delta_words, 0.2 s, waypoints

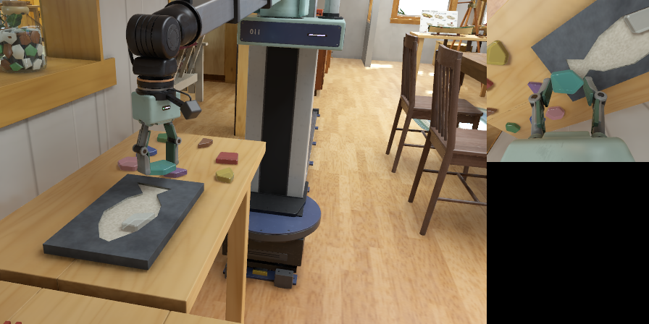R -148 294 741, 0 100 0, -63 0 -78, 55. Camera 357, 1 36 93, 100 -4 0

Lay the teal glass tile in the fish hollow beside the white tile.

R left 3 near 43 cw 21 close 13
